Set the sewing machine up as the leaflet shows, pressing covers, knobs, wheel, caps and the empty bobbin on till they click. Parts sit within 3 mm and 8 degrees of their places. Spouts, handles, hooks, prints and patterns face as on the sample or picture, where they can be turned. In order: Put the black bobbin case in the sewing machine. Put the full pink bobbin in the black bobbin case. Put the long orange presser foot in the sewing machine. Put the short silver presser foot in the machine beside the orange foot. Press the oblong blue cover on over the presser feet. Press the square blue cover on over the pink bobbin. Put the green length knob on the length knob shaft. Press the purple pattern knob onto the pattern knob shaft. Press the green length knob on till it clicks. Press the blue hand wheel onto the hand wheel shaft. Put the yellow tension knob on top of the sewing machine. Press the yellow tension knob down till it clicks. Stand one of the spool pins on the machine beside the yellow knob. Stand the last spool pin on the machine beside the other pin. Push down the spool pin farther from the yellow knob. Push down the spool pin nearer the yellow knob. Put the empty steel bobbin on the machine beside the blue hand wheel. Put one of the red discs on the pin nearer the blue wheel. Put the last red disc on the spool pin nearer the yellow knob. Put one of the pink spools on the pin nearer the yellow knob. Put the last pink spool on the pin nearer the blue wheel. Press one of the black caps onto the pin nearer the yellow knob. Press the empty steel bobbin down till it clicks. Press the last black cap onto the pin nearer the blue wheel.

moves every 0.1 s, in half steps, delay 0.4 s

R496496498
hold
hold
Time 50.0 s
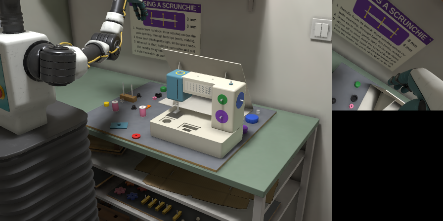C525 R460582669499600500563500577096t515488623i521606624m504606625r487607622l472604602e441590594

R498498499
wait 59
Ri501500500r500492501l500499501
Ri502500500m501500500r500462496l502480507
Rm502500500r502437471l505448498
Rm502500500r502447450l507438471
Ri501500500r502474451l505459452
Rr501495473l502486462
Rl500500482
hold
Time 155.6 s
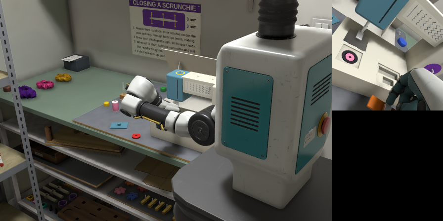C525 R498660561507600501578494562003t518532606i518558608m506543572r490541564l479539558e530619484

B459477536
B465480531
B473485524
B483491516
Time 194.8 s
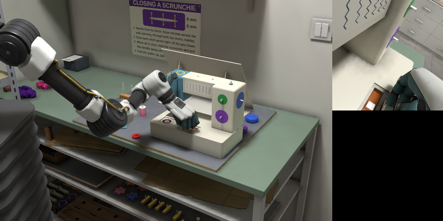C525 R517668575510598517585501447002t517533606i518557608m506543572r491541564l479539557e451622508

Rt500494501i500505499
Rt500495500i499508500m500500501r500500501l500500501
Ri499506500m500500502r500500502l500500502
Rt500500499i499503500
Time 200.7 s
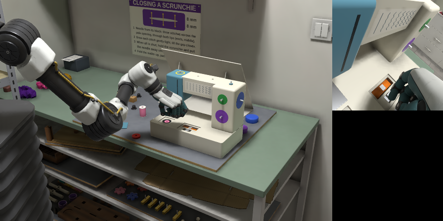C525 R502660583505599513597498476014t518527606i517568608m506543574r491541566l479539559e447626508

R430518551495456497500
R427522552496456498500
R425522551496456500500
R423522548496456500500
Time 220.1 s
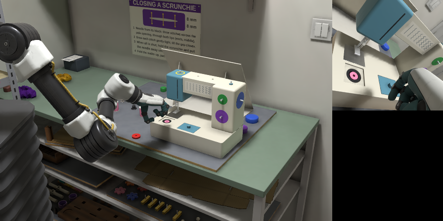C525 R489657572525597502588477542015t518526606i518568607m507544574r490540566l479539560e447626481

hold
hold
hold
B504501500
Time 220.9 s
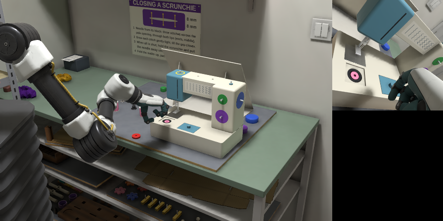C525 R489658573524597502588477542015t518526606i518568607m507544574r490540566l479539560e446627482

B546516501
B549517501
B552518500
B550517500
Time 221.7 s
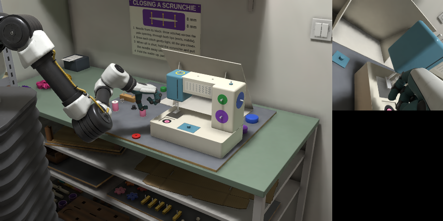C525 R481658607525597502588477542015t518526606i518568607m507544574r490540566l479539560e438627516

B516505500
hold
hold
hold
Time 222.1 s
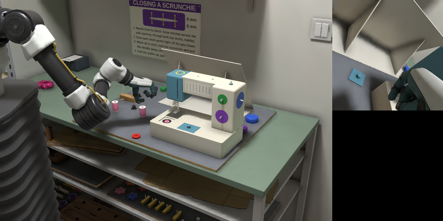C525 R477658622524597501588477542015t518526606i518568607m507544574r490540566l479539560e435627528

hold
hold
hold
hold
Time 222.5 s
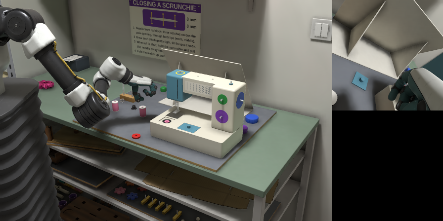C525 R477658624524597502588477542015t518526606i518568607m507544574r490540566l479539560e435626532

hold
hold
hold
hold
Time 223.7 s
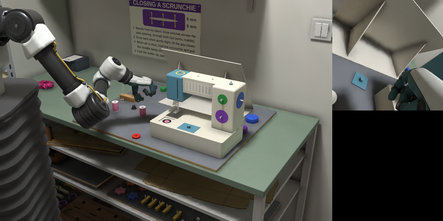C525 R477658624524597502588477542015t518526606i518568607m507544574r490540566l479539560e434627533

R542524553493492510500
R556534568493488514500
R568538576494486517500
R573538576497486521500
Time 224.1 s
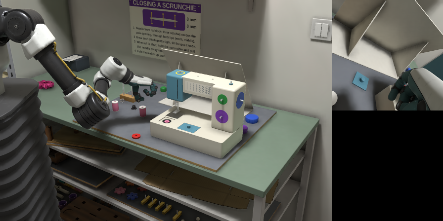C525 R478659625523597501588478543015t518526606i518568607m507544574r490540566l479539560e435627533

R572534569500486520500
R566528562502488519500
R553520547504490515500
R537512530504494511500
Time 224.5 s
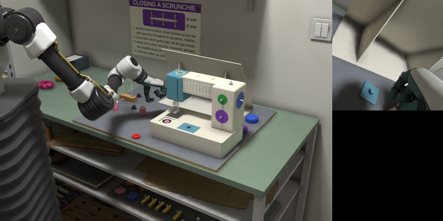C525 R489666637513599498586489550015t518526606i518568607m507544574r490540566l479539560e437626546

R518504513
hold
R498496499
hold
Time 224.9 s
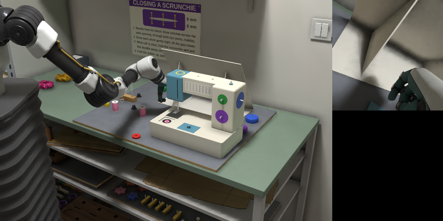C525 R501672649500600499582500557015t518526606i518568607m507544574r490540566l479539560e439621565

hold
hold
hold
hold
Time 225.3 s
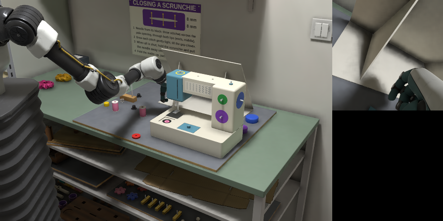C525 R502672650500600500582500557015t518526606i518568607m507544574r490540566l479539560e439620566

R500510491
R501524483
R502540477
R502542477502498501500
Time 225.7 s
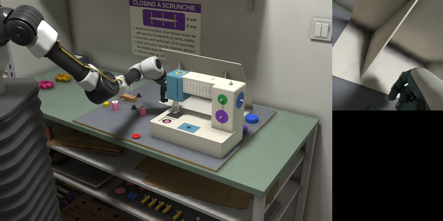C525 R502672650500600500582500557015t518526606i518568607m507544574r490540566l479539560e439620566

R500538482
R499530488
R497524496
R497522501
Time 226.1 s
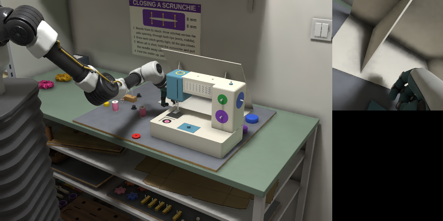C525 R502678647500600500582500557015t518526606i518568607m507544574r490540566l479539560e439621565

R497514501
hold
hold
Rt500505500i500496500
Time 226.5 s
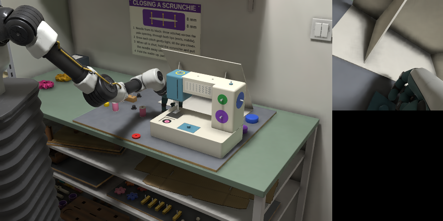C525 R503684645500600500582500558015t518526606i518568607m507544574r490540566l479539560e437622564

hold
Ri500496500
Rt500502500i500496500
Ri501496500
Rt500502500i501496500
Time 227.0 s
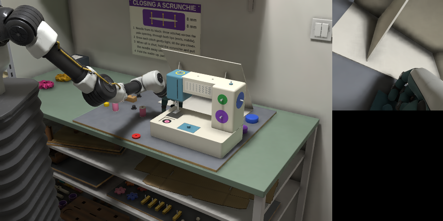C525 R503686645500600500582500558014t518527606i518567607m507544574r490540566l479539560e437622566

Rt500503500i500496500
Rt500503500i500496500
R496496498t500501500i499500500
Rt500499499i500500499m500500499r500500499l500500499
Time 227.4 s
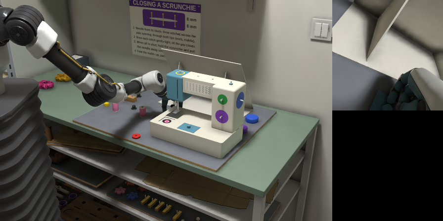C525 R503686645500600500582500558006t518531606i518562607m507544574r490540566l479539560e437622566

Rr500500498l500500498
Rt500501499i500498499m500500498
R498494499i500498500r500501498
R498484499
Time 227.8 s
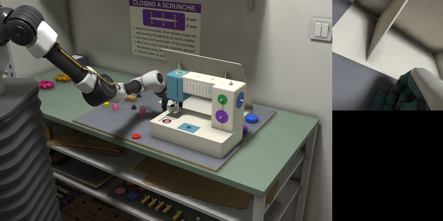C525 R503686645500600501582500558003t517533607i518559608m507544574r490540566l479539560e437622565

R498474499
R497466501
R497464501l501500499
R498456510
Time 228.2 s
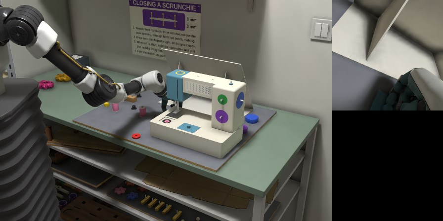C525 R502686645500600500582500558003t517533606i518559607m507544572r490540564l478539558e437622565

R497452516
R495452520
R495460515
R498474510
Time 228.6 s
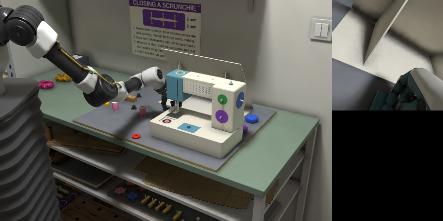C525 R502681645500600501582500558003t517533606i518559608m507544572r490541564l479539558e438622564

R498486504
hold
hold
hold
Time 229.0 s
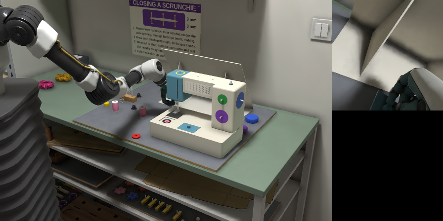C525 R502673649500600500582500558003t517533606i518559608m507544572r490541563l479539557e439620565

hold
R497494496
hold
hold
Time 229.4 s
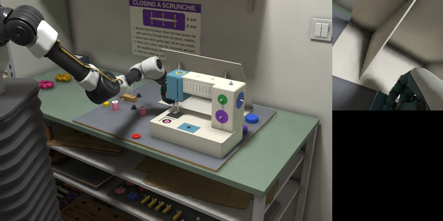C525 R502672649500600500582500558003t517533606i518559608m507544572r490541563l479539557e440620565

R498496499
hold
hold
hold
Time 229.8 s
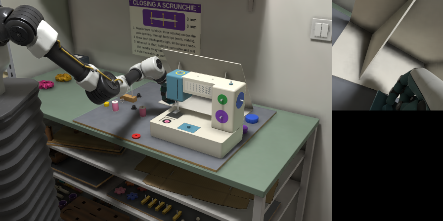C525 R502672649500600500582500558003t517533606i518559608m507544572r490541563l479539557e440620565

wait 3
R479494503501504503500
R457492506503508508500
R432490499503516512500
R424486482501526516500
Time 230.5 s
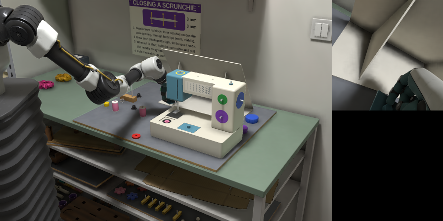C525 R502672649500600500582500558003t517533606i518559608m507544572r490541563l479539557e440620565

R431484459499534517500
R446480441495538515500
R458474425492540512500
R463468419489540508500
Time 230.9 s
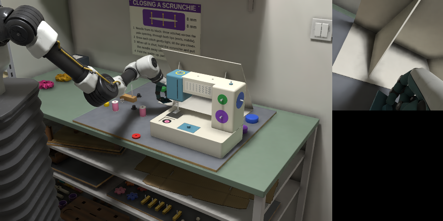C525 R494671649494600502586504552003t517533606i518559608m507544572r490541563l479539557e438622564

R459460412490540507500
R453454412489540506500
R446452408489542504500
R448456409489542504500
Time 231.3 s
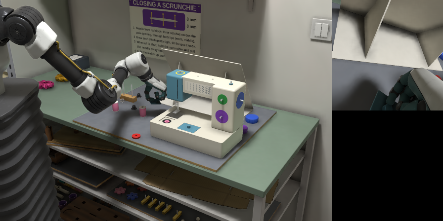C525 R483668639486599502595513529003t517533606i518559608m507544572r490541563l479539557e438624555

R459466412491542500500
R481480423492540498500
R509494434492540494500
R533506443493540492500
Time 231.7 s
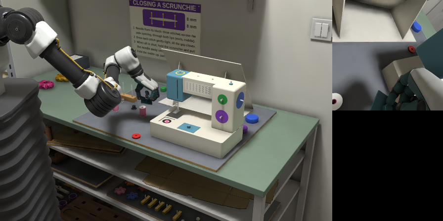C525 R474660622484599501599516502003t517533606i518559608m507544572r490541563l479539557e443621543

R556512451494540489500
R574516455494540484500
R584516458495536482500
R588514459498534481500
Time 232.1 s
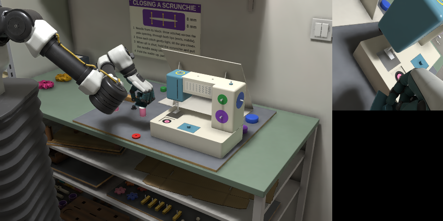C525 R472657607486599500596514475003t517533606i518559608m507544572r490541563l479539557e450614533

R573508466499526484500
R556504475500518487500
R528500487499510493500
hold
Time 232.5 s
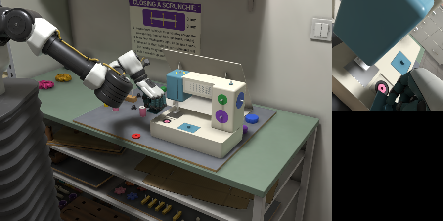C525 R487661599496600500588504452003t517533606i518559608m507544572r490541563l479539557e455607531

R500496500
hold
hold
hold
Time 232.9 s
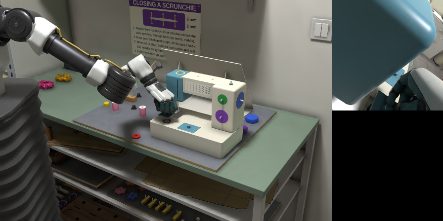C525 R497662594502600500582498442003t517533606i518559608m507544572r490541563l479539557e457604530

hold
hold
R497508501499500497500
R495522502
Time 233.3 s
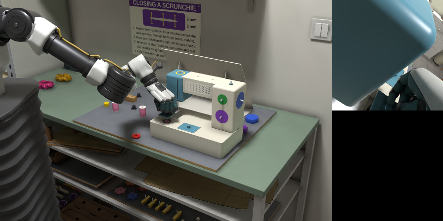C525 R497662594503600499582498442003t517533606i518559608m507544572r490541563l479539557e457604530

R495534502498498495500
R496534503
R497534501
R497530501
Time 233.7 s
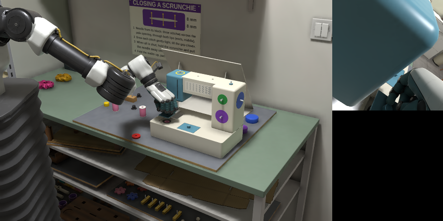C525 R497663594503600499582497442003t517533606i518559608m507544572r490541563l479539557e457605530

R498532499
R498536499
R498538499
hold
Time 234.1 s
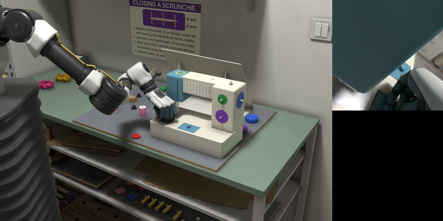C525 R497670595505600498582495443003t517534605i518559607m507544572r490541563l479539557e450614532

R505502504499500502500
hold
R503502504500500500500
hold
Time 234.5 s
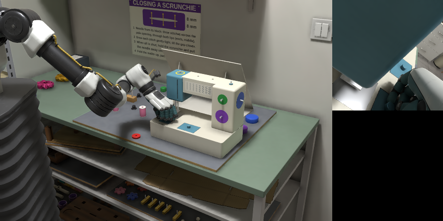C525 R497671595508600499582493443002t517535603i518560606m507544572r490541563l479539557e447616534

hold
R498504499
R498502499
R496500498
